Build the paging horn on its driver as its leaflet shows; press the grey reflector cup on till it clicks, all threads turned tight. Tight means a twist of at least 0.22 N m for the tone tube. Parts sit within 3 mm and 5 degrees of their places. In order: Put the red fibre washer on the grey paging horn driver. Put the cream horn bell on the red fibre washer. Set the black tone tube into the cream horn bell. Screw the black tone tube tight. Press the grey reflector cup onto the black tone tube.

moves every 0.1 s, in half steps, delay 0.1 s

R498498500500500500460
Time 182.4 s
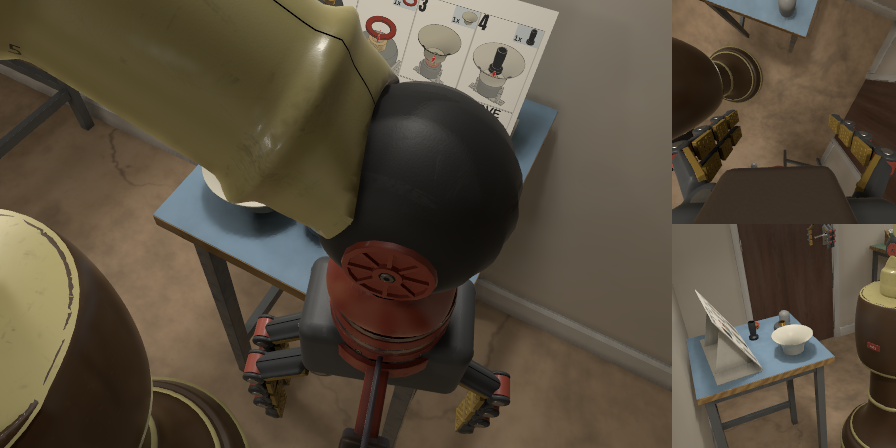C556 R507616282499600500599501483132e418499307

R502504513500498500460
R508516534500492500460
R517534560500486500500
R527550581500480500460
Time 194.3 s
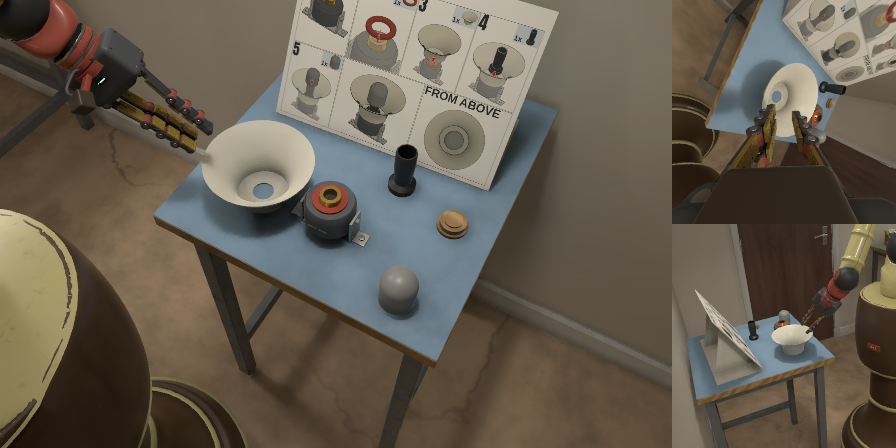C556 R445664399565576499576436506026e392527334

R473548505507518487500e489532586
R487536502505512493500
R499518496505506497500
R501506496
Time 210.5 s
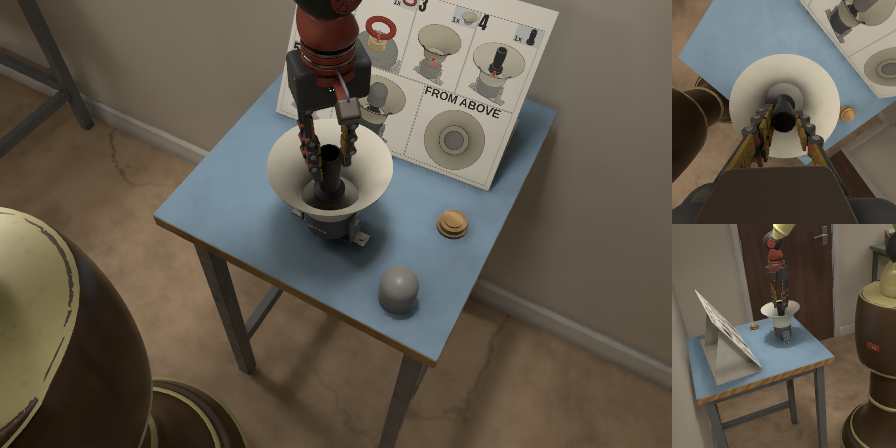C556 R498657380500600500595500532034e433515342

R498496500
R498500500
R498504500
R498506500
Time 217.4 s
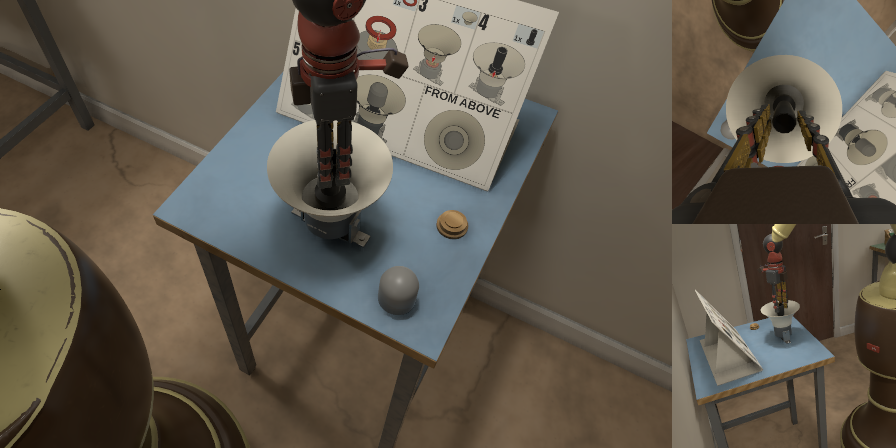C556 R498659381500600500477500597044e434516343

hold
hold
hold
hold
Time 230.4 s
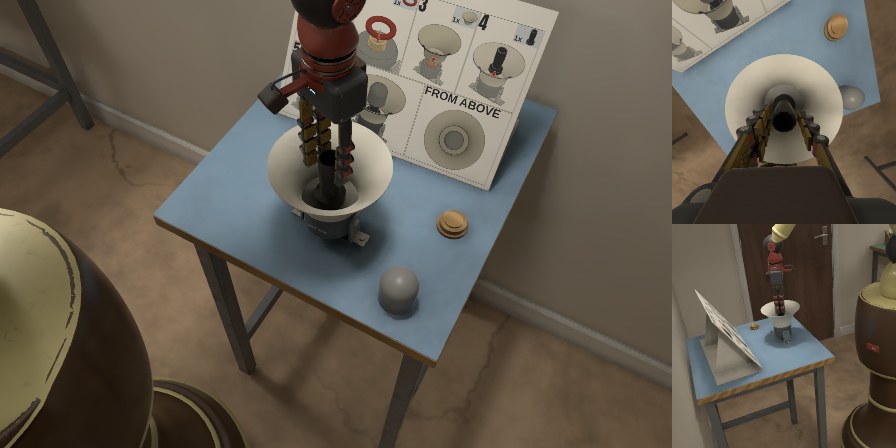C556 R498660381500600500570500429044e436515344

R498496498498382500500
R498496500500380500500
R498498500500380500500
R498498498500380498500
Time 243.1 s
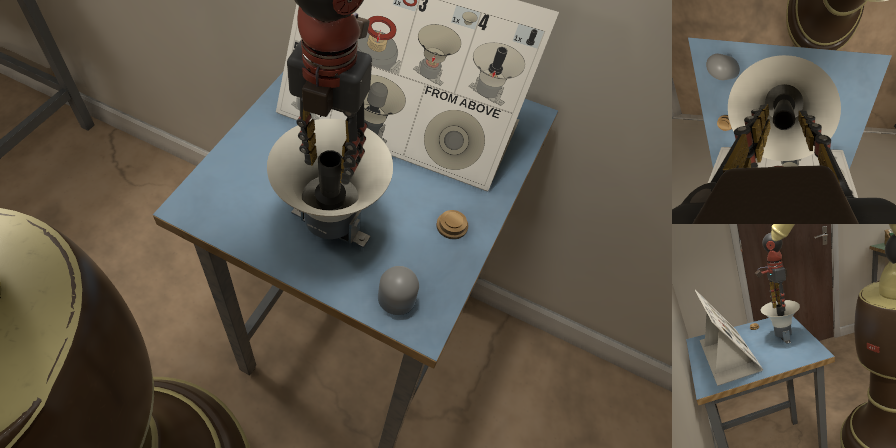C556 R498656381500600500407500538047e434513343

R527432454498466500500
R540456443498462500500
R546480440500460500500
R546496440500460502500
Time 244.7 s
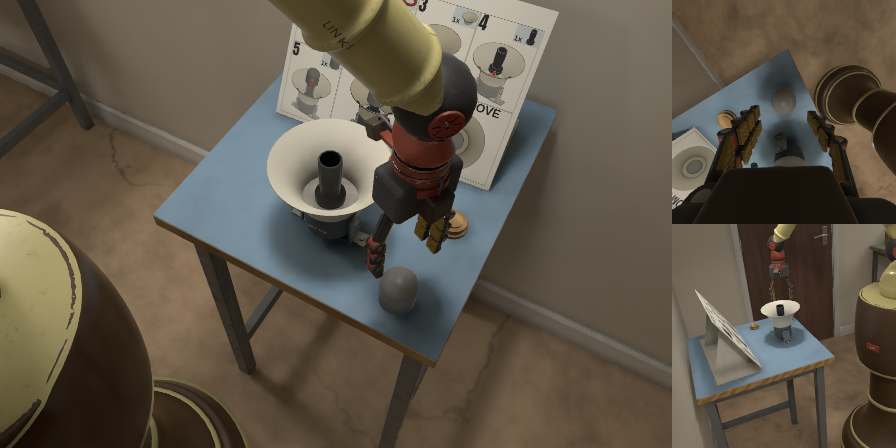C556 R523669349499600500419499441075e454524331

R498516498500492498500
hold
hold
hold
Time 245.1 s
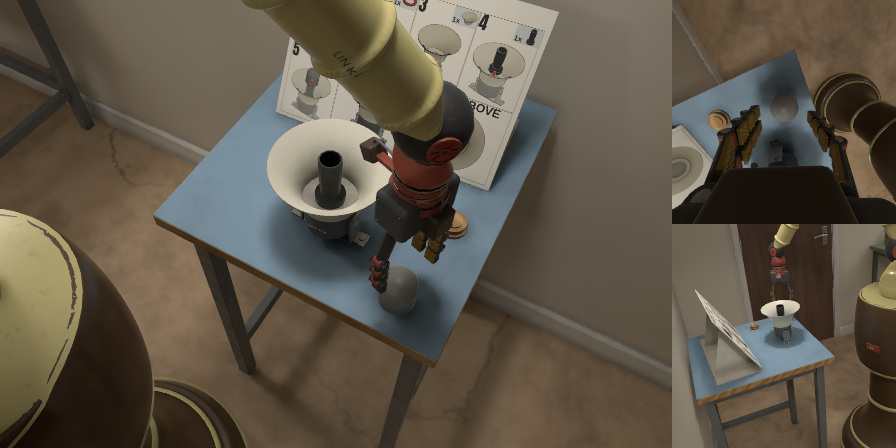C556 R524674348500600500424500435075e456527332

hold
R498520498
R498542498
R496562497
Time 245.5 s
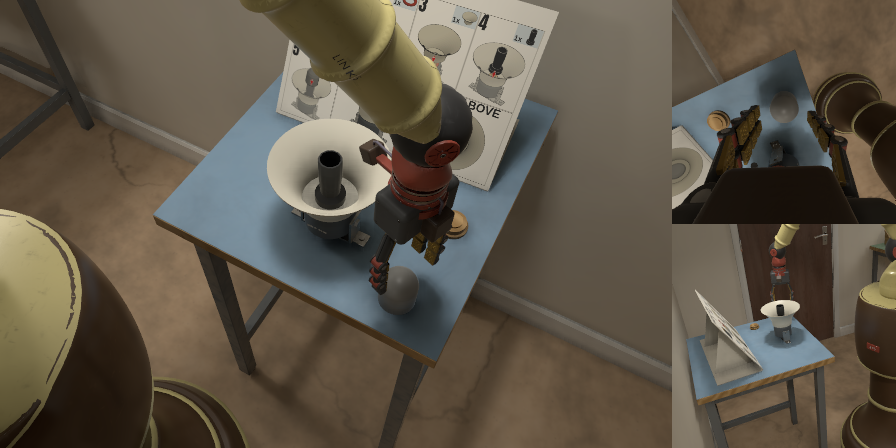C556 R523677348500600500424500435075e457527332

R500560500500500500460
R498550500500500500460
R498534498500500498460
R496516497
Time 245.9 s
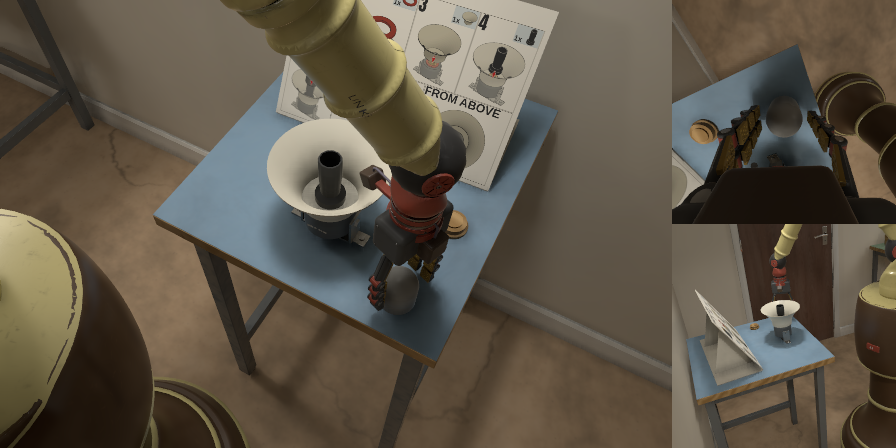C556 R524689348499600500424499435075e463535333

hold
R498496500500500500460
R498496500500500500465
hold
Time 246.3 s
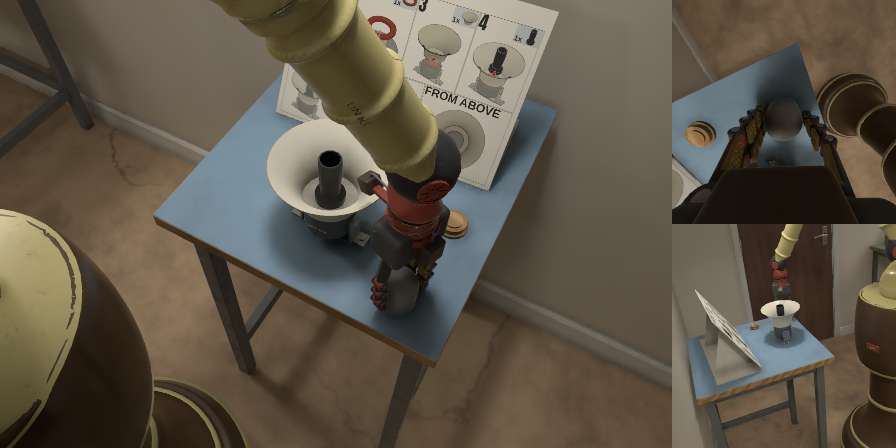C556 R524690348500600500424500435056e464536333

hold
hold
R498476498500498500500
R498450498500494500500
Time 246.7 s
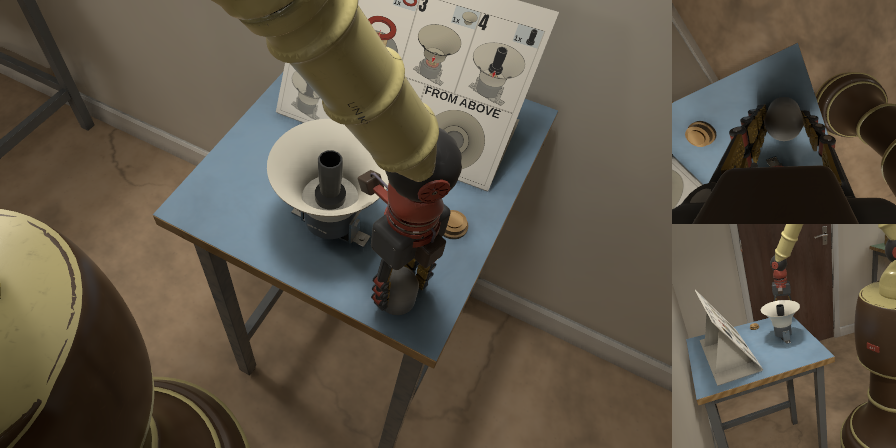C556 R524690348500600500424500435056e464536333

R498418500500486500500
R494400501500480500500
R495388503500476500500
R493386505500474500500
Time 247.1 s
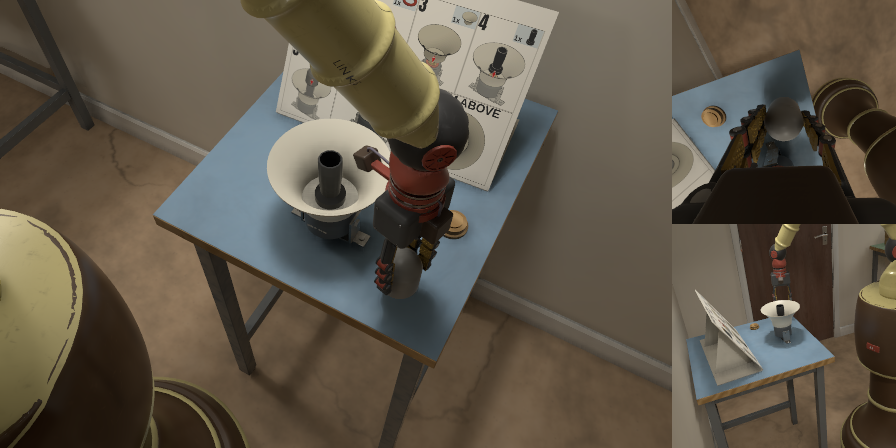C556 R523674348501600500431501428055e457528332

R489386512500472502500
R482388521500470502500
R473394535500470502500
R460406547500470502500
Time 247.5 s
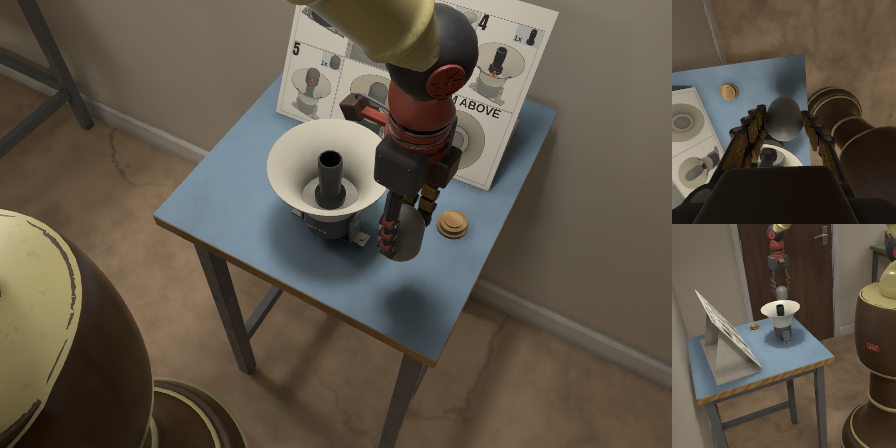C556 R521653351501600500446501416055e445516330

R449426561500470502500
R441446574500468500500
R433472583500470502500
R430492586500472502500
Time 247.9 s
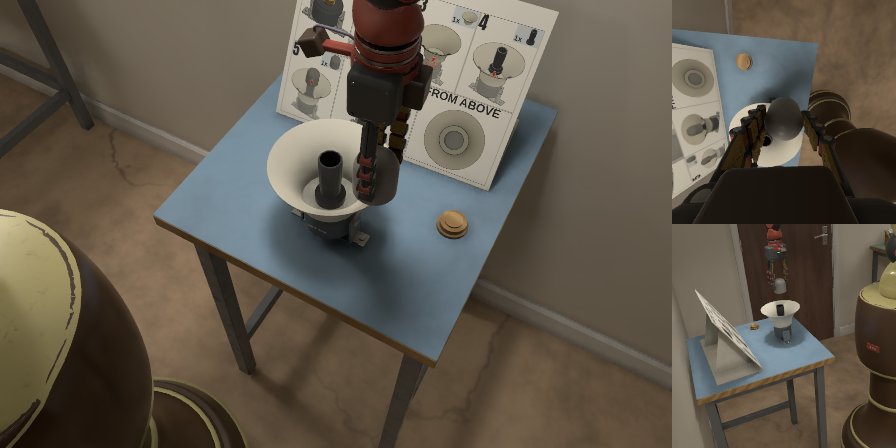C556 R511640364501600500465500406055e434509333

R436512579502476502500
R444524566502480500500
R463536544502486500500
R479544522502490500500
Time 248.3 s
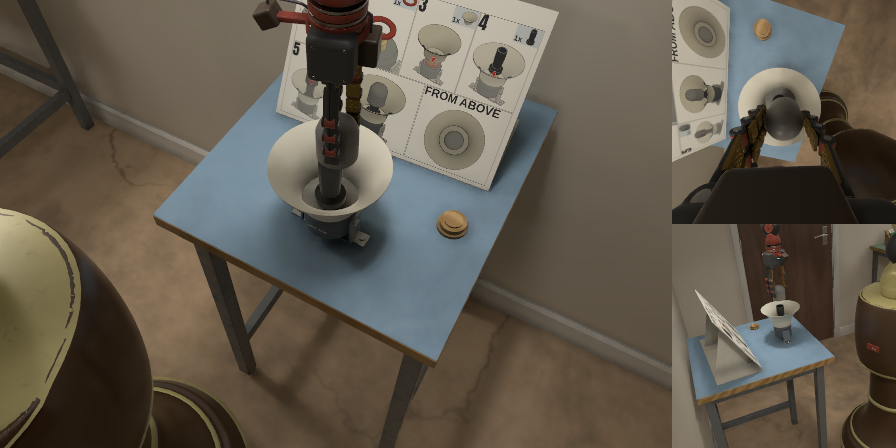C556 R500643379500600499480499402055e429508338

R491544506
R496534499
hold
R496502499
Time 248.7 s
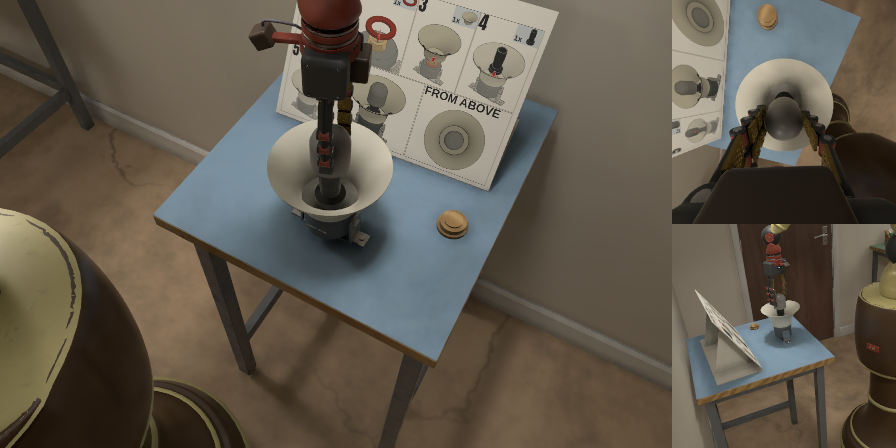C556 R498651381500600500483500401055e432511341

R496496499
hold
hold
hold
hold
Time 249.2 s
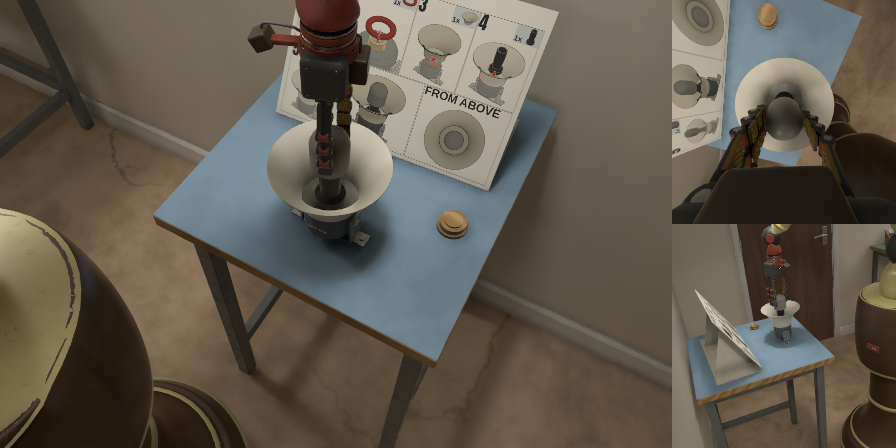C556 R498651381500600500483500401055e432511342

R498500498
R498506498
R498510498
R498510498
R496508497
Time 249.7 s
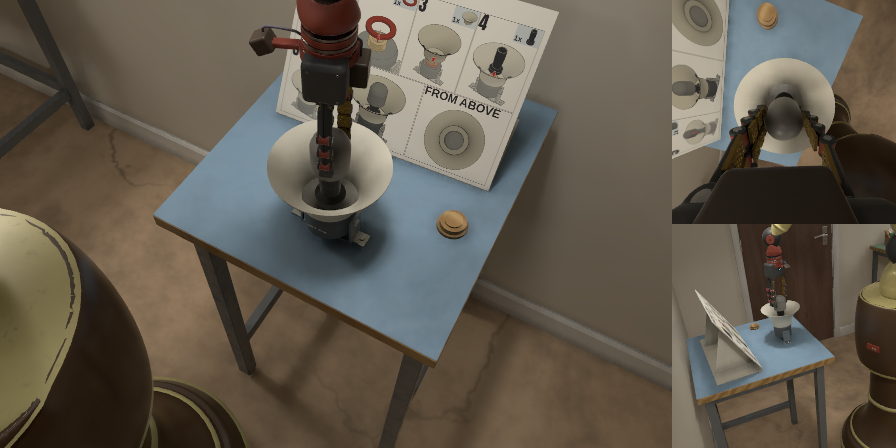C556 R498653381500600500483500401055e433512342

R496508497
R496508499
R498508500
R498508500
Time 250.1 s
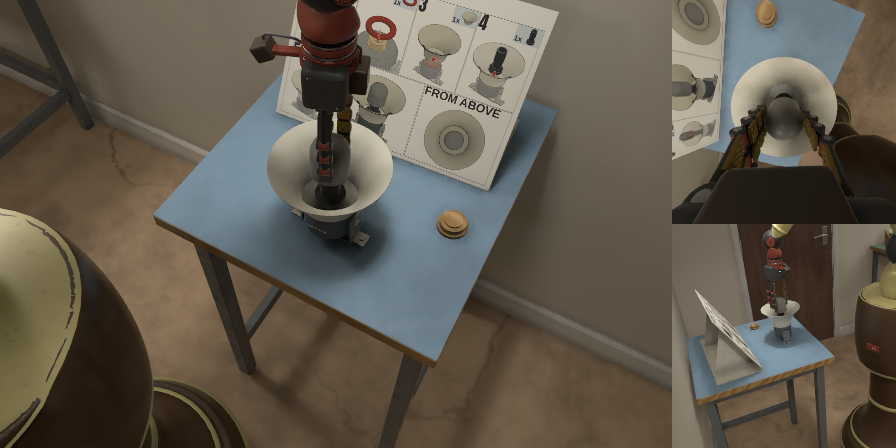C556 R498655381500600500483500401055e434513343

R498508498
R498508498
R498508498
R498508498
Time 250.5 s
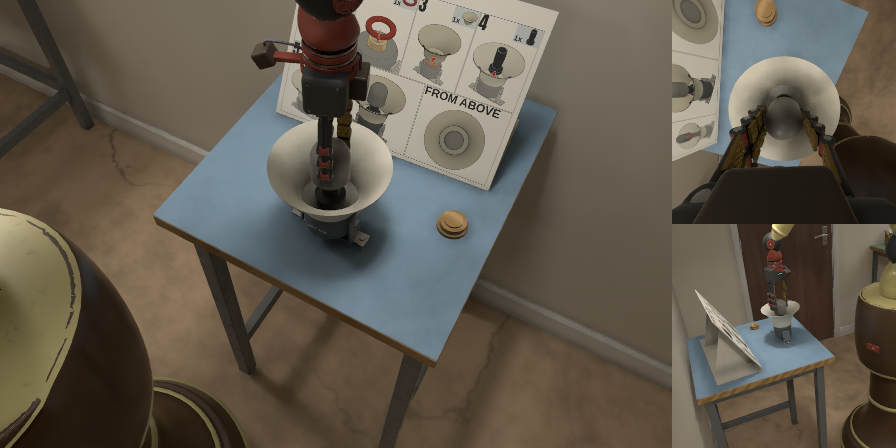C556 R498658381500600500483500401055e435514343

R498512498
R496518497
R496522497
hold
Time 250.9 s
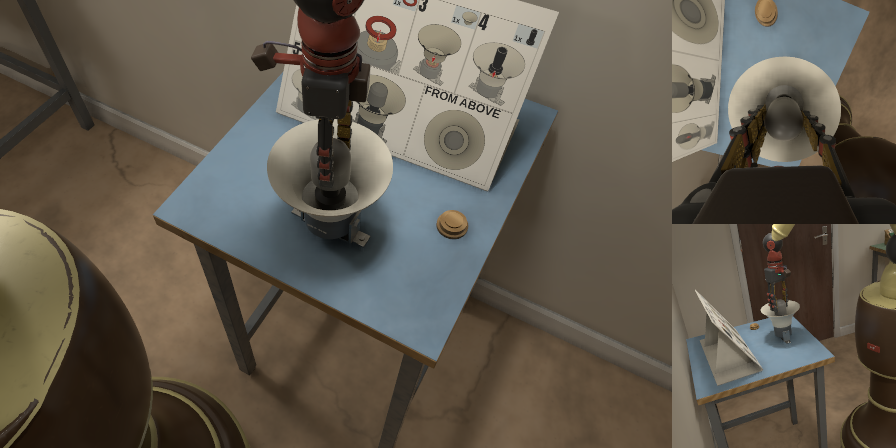C556 R498658381500600500483500401056e435514344

hold
hold
hold
R498510498
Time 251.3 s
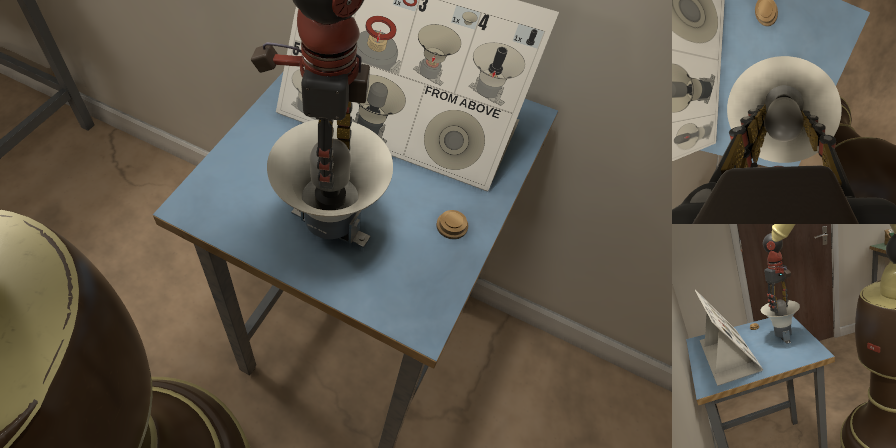C556 R498658381500600500484500401056e436515344

R498500498
R498494498
R498488498
R498486498
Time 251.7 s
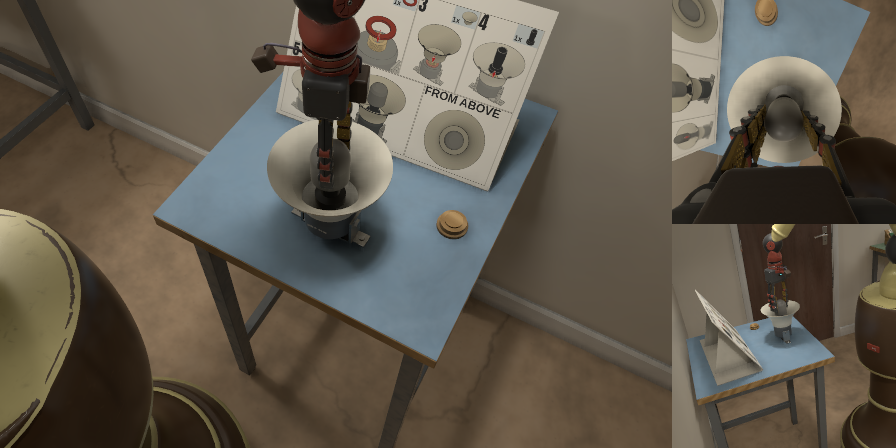C556 R498658381500600500484500401055e435515344

hold
hold
R498490500
R498494500500502500516
hold
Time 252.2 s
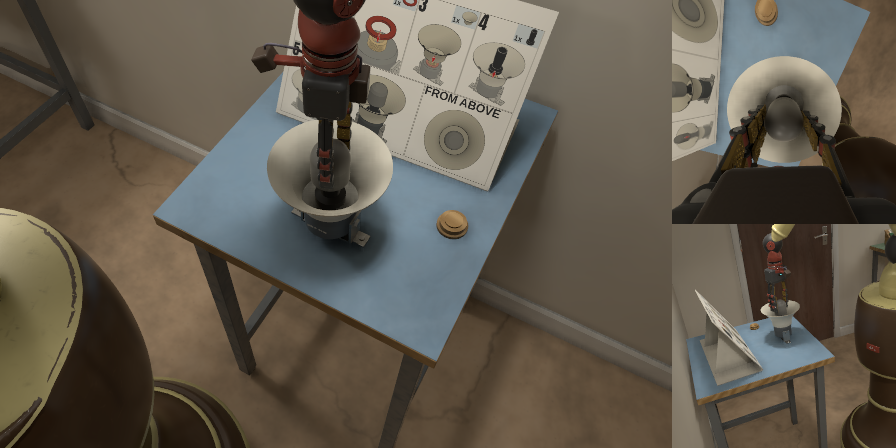C556 R498658381500600500484500401055e435514343

hold
hold
hold
R496496497
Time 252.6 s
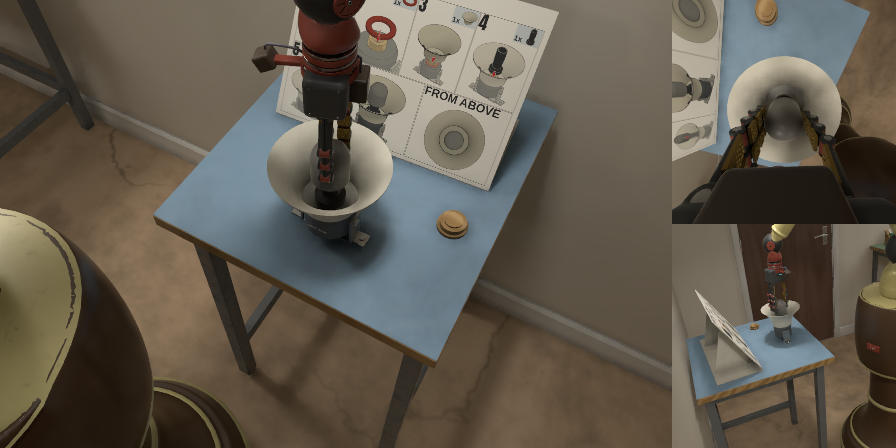C556 R498658381500600500484500401058e435514343

R496500497500500500500
hold
R496494497500500500538
R496474497
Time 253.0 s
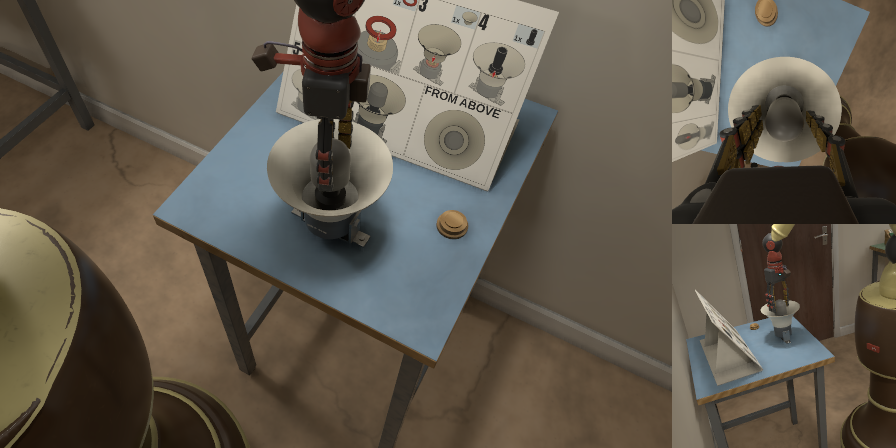C556 R498658381500600500483500401072e435514344

R496448497
R496418497
R491398494
R484386489
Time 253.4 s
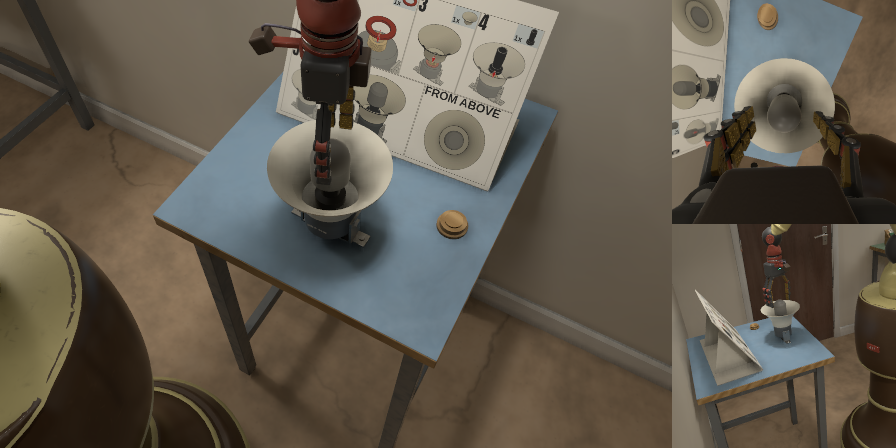C556 R498650381500600500483500401098e431511341

R475388483
R460406474
R449430468
R450456466
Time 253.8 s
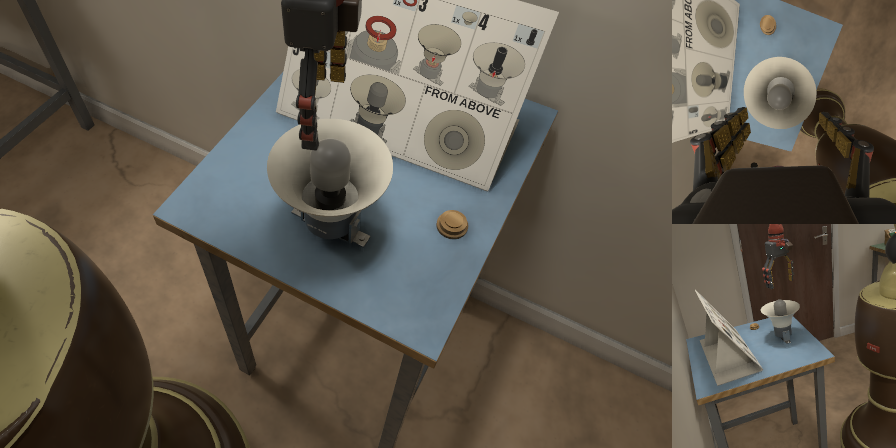C556 R494629378501600500483500401110e418502333

R459476472
R473490482
hold
hold
